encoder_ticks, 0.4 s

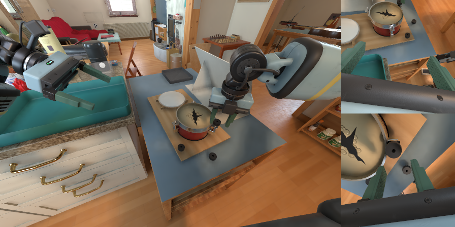R joints 135 49 -94 112 -80 92 89, 477 -225 143, 0 1 -100, -44 -90 -1, 44. L joints 100 41 -35 94 -65 90 -46, 527 156 275, -6 -83 -56, -99 13 -10, 110. Torso joints 329. Base. Head -7 44. Camera 220 -11 454, 72 -9 -69, -13 -99 0
3587,2611,981,3326,1140,3096,3061,44,3184,2511,1653,3119,1304,3071,1522,110,329,0,0,2048,1963,2546

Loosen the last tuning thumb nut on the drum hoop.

3610,2601,949,3291,1147,3081,3585,44,3183,2511,1653,3119,1304,3070,1522,110,329,0,0,2048,1963,2546
